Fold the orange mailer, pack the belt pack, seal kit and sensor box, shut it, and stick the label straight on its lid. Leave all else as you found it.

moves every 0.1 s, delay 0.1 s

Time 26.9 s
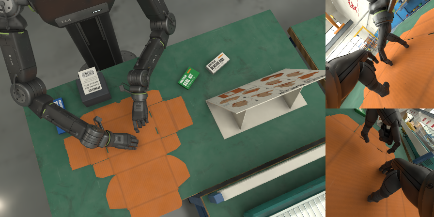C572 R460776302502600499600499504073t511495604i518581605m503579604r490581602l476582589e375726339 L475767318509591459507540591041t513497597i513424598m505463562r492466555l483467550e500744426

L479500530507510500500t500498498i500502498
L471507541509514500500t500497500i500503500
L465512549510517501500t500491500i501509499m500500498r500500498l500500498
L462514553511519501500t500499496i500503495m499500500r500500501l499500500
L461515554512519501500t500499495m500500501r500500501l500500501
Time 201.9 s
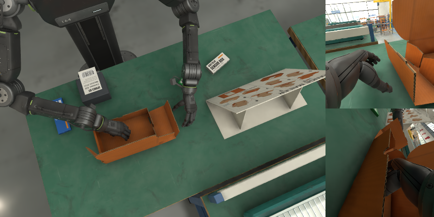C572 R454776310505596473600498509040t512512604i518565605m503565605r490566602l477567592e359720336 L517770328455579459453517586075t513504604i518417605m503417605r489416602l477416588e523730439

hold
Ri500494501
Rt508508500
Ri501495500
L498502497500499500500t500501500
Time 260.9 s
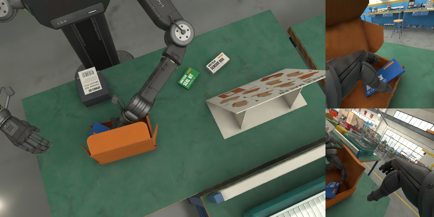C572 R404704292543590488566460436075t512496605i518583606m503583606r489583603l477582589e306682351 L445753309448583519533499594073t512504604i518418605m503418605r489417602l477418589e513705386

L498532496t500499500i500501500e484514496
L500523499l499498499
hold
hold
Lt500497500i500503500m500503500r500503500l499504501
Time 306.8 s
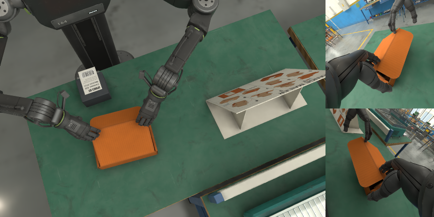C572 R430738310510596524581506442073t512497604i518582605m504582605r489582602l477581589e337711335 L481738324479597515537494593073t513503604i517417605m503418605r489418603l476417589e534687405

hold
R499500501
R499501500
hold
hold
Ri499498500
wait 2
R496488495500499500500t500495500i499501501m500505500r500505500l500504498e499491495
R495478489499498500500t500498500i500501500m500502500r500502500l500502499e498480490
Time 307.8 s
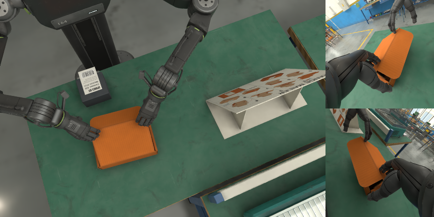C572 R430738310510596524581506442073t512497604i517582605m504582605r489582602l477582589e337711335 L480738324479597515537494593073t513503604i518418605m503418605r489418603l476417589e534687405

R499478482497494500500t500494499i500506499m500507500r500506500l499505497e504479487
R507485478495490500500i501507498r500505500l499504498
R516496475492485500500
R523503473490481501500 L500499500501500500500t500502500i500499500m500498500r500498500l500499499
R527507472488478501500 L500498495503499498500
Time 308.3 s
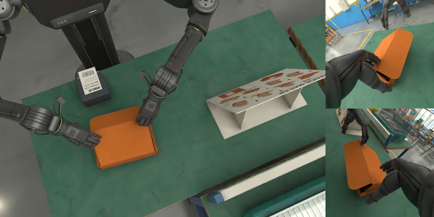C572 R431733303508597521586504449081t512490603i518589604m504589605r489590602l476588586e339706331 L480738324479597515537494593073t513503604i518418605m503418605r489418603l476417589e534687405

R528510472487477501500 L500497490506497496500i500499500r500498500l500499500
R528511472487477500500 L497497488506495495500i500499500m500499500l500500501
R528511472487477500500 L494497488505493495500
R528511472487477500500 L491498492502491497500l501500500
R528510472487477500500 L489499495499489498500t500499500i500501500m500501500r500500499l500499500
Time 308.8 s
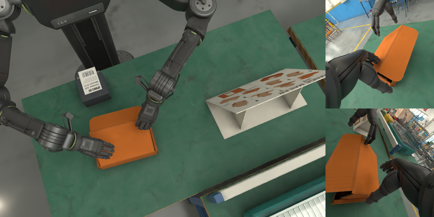C572 R443737290502600506598499480081t512490603i518590604m504590605r489590602l476588586e353706326 L480738320482596520532486594077t512505604i518416605m503416605r489416603l477417588e531685400

R528510472487477500500 L487500498497488499500
R528511473487478500500 L486501499496488500500t500498500m501500500r500501500l500501501
R530515473487478500500 L485501500496488500500t500499500i500501500m500501500e498498496
R531521476487479500500 L485501500496488500500i500502500r500501500
R533534485490484501500 L485501499496488500500
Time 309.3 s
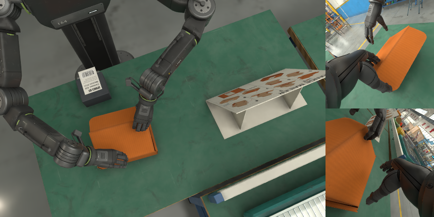C572 R453741279502600492600498508081t512490603i518590604m504590605r489590602l476588586e370705324 L476738319481597515518489598074t513503604i517417605m504417605r489417602l477417589e530685398

R533545496493489500500 L485501499496488500500t500499500i500502500m500502500r500501500l500501500
R527550505 L485501499496489500500
R520548510498498500500 L485501500496489500500t500498500i500502500m500501500r500502500l500499500
R510538512 L486501500496489499500t500499500i501501500m500501500r500501500l500500501
R504528512 L486501500496489499500
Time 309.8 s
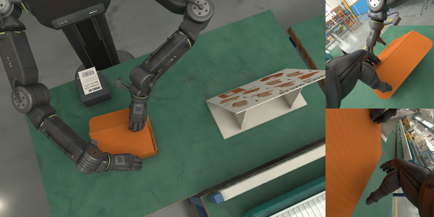C572 R465759277504599484597500523081t512490603i518590604m504590605r489590602l476588586e388706327 L470738318479598505501495600070t513502604i517420605m503419605r489419602l477417588e529686396

R499517510
L493500500i500500501
Rt501500500 Lm500501500
Ri500499501
Rt502500500
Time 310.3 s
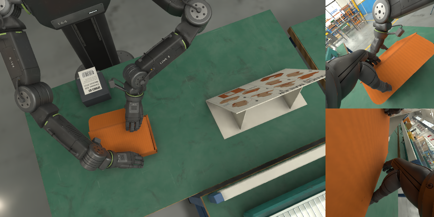C572 R466764279504599483597500523081t511490603i517590604m504590605r489590602l476588586e389710329 L467739317480598501492498600070t513502604i518419606m503419605r489419602l478420590e527688394

hold
R499499501 Li500500499
Rt502500500i501499500
hold
hold
hold
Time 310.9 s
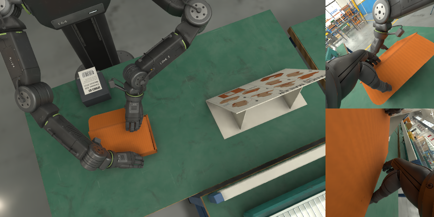C572 R466764279504599483597500523081t513490603i518588604m504590605r489590602l476588586e389710329 L467739317480598501493498600070t513502604i518420605m503420605r489419602l478420590e527688394

Rt501499500
hold
Rt501499499i500499500
Ri500498501
Rt501500500i500499501
Rt499500500 Lm501500500
Ri500500499
Ri500501499 Lm501500501
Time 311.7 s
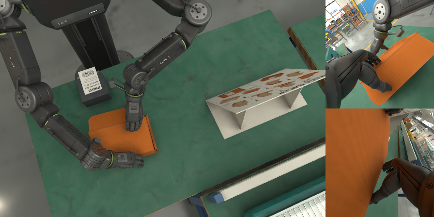C572 R466764279504599483597500523081t514489603i518588605m504590605r489590602l476588586e389710329 L467739317480598501493498600070t513502604i518419605m503420605r489419602l478420590e527688394

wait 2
Ri500505498
Lm499500500
Ri500506498
Ri500504499
Ri500502499
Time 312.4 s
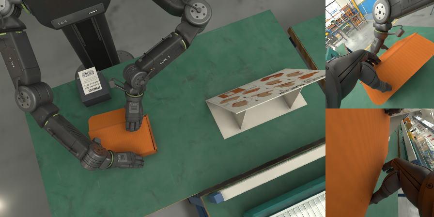C572 R466764279504599483597500523081t512489603i517587605m504590605r489590602l476588586e389710329 L467739317480598501493498600070t513502604i518419605m503419606r489419602l477420590e527688394

hold
hold
Lm500500499
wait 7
Lm500501501
hold
hold
hold
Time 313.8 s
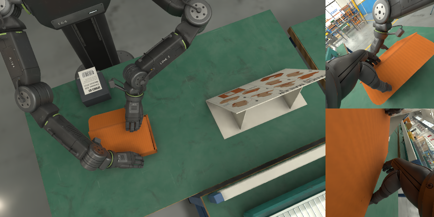C572 R466764279504599483597500523081t512489603i517589604m504590605r489590602l476588586e389710329 L467739317480598501493498600070t513502604i518419605m503419605r489419602l477420590e527688394

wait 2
R498499503 L499501501498500500500
R498499504 L499501501495500500500m500502500
R497499505 L499502502493500500500
R497499505500499500500 L498502502492500500500i500501500r500501500
L498502502491500500500
Ri501500500 L498502501491500500500
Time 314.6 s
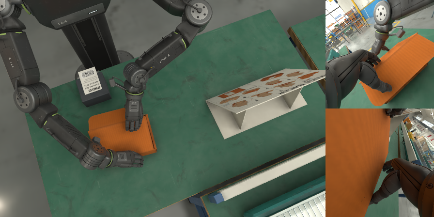C572 R465764280504599483597500523081t512489603i517589604m504590605r489590602l476588586e387711329 L467739317480598495493503600069t513502604i518420605m503421605r489419602l477420590e528689396

L499504500491500500500t500499501m500499500
Rt501501500 L500506497491500500500t500497501i500502501m500500499r500502500l499501500
Ri501500500 L501508492493500500500t500496501m500501500
Rt501501500 L503509487495501500500t500497500i500504500m500503500r500503500l500502501
Rt501501501i501499500 L504509483499502500500t500496500i500504500m500504500r500504500l500501500e495500492
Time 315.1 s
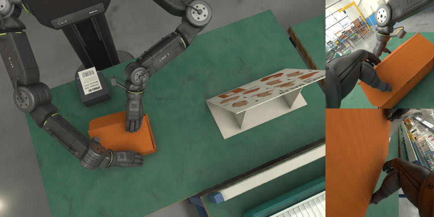C572 R465764280504599484597500523081t513490603i517589604m504590605r489590602l476588586e387711329 L467741316480597484493515599069t512502605i518421606m503421605r489421602l477423591e529693398

Rt501501500i501498500 L504509482501502500500t500497500i500499500m500501500r500505500l500502501e494496489
Rt502502500i501497501 L503506486502502500500t500491501i500500501m500501500
Rt502503500i501495502 Li500501500
Rt501503501i501494502 Lt500489501i500504500m500502500r500503500l500502500
Lr500502500
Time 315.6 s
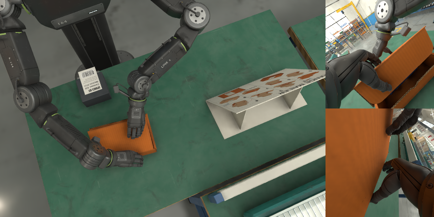C572 R465764280504599484597500523081t513493603i517585605m504590605r489590602l476588586e387711329 L468744310479597485495514599064t513501605i518425606m503424605r489427602l477425592e527693395

Li500502500m500502500r500502500l499502500
Rt501501500i501497501 L499500500
Ri501496501
Rt501500500i501497501 Li500502500
hold
hold
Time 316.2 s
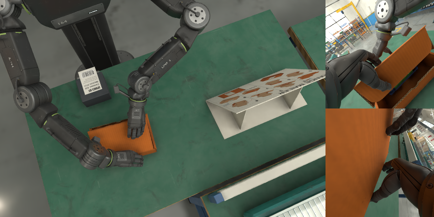C572 R465764280504599484597500523079t513494604i517581606m504590605r489590602l476588586e387711329 L469744310479597485495514599060t513499605i518426606m503426605r490429602l477428592e527692395

Ri501499500
Ri501500500
Lt500492500i500503500m500502500r500502500l500501500
hold
Ri502500500
hold
Ri501500500
hold
Lm500502500
Lt501494501i499502500
Lt501496501i499501500m500501500r500501500
hold
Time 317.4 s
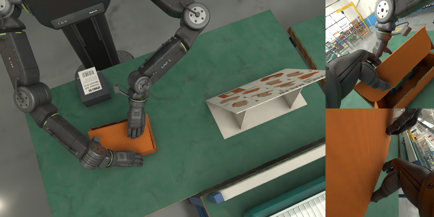C572 R465764280504599484597500523080t513494604i518582606m504590605r489590602l476588586e387711329 L468744310479597485495514599059t513498605i518426606m503427605r489429602l477429592e527693395

Lt501493500i500503500
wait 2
Lt501492500m500503500l500501500
Li500504500
hold
Ri500499500 Li500503500
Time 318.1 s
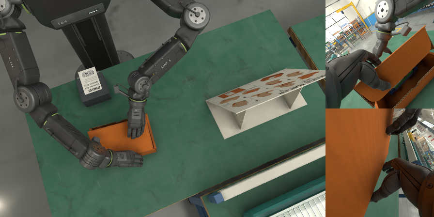C572 R465764280504599484597500523080t513494604i518582606m504590605r489590602l476588586e387711329 L468744310479597485495514599058t513497605i518427605m503427605r489429602l477430592e527693395

Ri500499500 Lt501494500i500502500m500502500
Lt501496500i500501500m500501500
Ri500499500 Lt501497500
Lt500498500
Ri500499501 Li500501500m500501500
Li500501500r500500501
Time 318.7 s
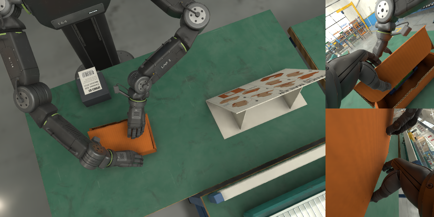C572 R465764280504599484597500523079t513494604i517581606m504590605r489590602l476588586e387711329 L468744310479597485495514599060t513499604i518426605m503427605r489430602l477430592e527693395

Ri501500500 Lt500497501i499500500r500499500
Ri501501499 Li499500500
Ri501502499 Li500501500
Rt500500499i501503499 Lt500492500i501502500r500501500
Ri501503499 Lt500489500i501504500m500502500
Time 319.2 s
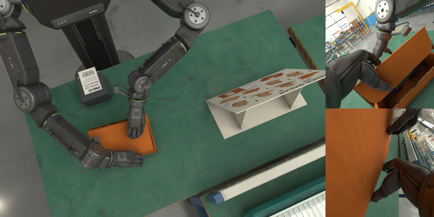C572 R465764280504599484597500523079t513494604i517582606m504590605r489590602l476588586e387711329 L468744310479597485495514599061t513500605i517426605m503427605r489429602l477430592e527692395

Rt501500500
Rt500499501i501501500 Lr500501500
Rt500497501 Lm500503499l500501500
R499499502i501499500 L499502502498500500500t500497500i500502500m500501500
Rt500498499 L498504503495501501500t501500500i500501500
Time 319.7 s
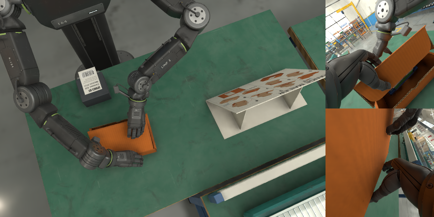C572 R465764280504599484597500523081t513492604i518583606m504590605r489590602l476588586e387711329 L468744310479597485495514599058t513497604i518427605m503427605r489429602l477431592e527693395

Ri501499500 L498507505493501501500t501500500
Ri500499501 L498509506491501501500t500497500i500499500m500499500r500497500l500497500
Rt500498500 L498510507490501500500t499497500i500501500m500500501r500499500l500494500
Ri501498501 L498511507490501500500t499492501i500503500m500502500r500501500l500500499
L498512507490502500500t499490501i500506500m500503500r500501500l500504500
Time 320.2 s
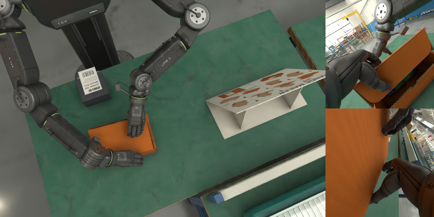C572 R465764280504599484597500523081t512489603i517582606m504590605r489590602l476588586e387711329 L468747311478594476496524597061t513499604i518426605m503426606r489428602l477426592e528697399

Ri501498500 L498514507491502500500r500501500
L497514508495502500500t500491500r500501500
Rt501501500i501500500 L497513508501501500500t500493500i500504500m500503500
L497510508505501499500t500498500i500502500m500502500
L498507509508502497500t500501500i500501500m500501500
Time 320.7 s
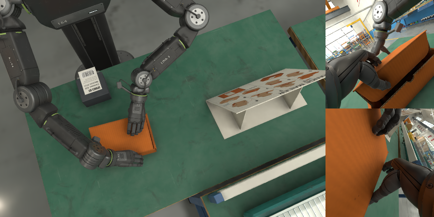C572 R465764280504599484597500523081t512490603i517581606m504590605r489590602l476588586e387711329 L467751313478592469498532595057t513496605i518428605m503426605r489429602l477431592e528704404

Ri501499500 L498506510508502496500t499501500i500499500m500501500r500499500l500499500
L498506512508503495500t499499500m500501500
L498509514t499499500i500499500m500501500l500498500
Ri500506499 L497514516502502497500t499501500i500499500m500501500r500499500l500498500
Ri499508498 L497518515500501499500t499507500i500490500m500494500r500492500l500491498e500508506
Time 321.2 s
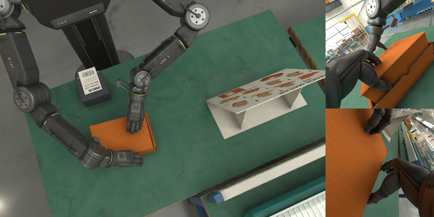C572 R465764280504599484597500523081t513490603i518581606m504590605r489590602l476588586e387711329 L467754317481596477502524597063t513499604i518425605m503422605r489426602l477429592e528701402

L498520511m500494500r500491499l500488496
Ri500503499 L498519507t500503500i500494500m501495500r500490499
L499517504r500495500
Ri500501500 L499512502r500499501
L499508501m500501501
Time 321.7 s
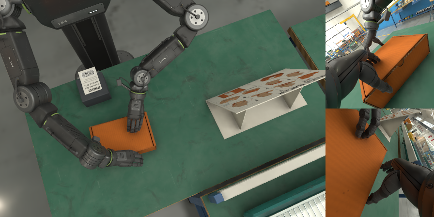C572 R465764280504599483597500523081t513490603i518589604m504590605r489590602l476588586e387711329 L467760321482595476502525597077t513505605i518416605m504414604r489414602l477417588e528705405

Lm500502501r500502500
Lm500503502
Lm500504502
hold
Lm500505502
Lm500505501
Lm500506501
hold
Lm500507501
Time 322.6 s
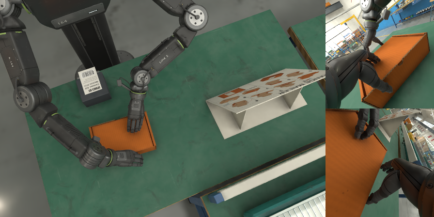C572 R465764280504599483597500523081t513490603i518589604m504590605r489590602l476588586e387711329 L467760321482595475502526597077t513504605i518416605m503414605r489416602l477417588e528706405

hold
Lm500507501
Lm500508501
hold
hold
Lm500509502
hold
Lm500510502
Lm500510501
hold
Lm500511501
hold
L499504502502500500500
hold
Lm500511500
Lm500512500
hold
L499504502
hold
Lm500513501
hold
hold
hold
Lm500514501
hold
hold
Lm500515501
hold
hold
hold
hold
Lm500515500
Lm500516500
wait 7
Lm499514501
Lm499513501
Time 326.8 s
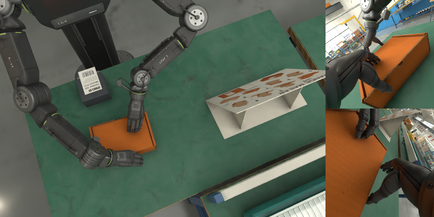C572 R465764280504599483597500523081t513490603i518589604m504590605r489590602l476588586e387711329 L466760320482595475503526597074t513504605i518416605m503419605r489416602l477417588e528706405

hold
Lm500512501
hold
Lm500511501
hold
hold
Lm500510501
hold
hold
Lm500509501
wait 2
R499485498 L499490502m500508502
R497470496500501500500i500499500m500499500r500499500e493487492 L501474503502500500500t500499500i500502500m500505501r500502500l500501501
R490455495501503499500e481484488 L510458507499500500500t500495501m500502500
R481449499502506497500t500503501i500497501m500497500r500497500l500498501 L522448513496501500500t500487501i499506501m500500499r500503500l500503502
R467454506505511495500i500498501 L534448521493501500500t500479501i499511502m500503499
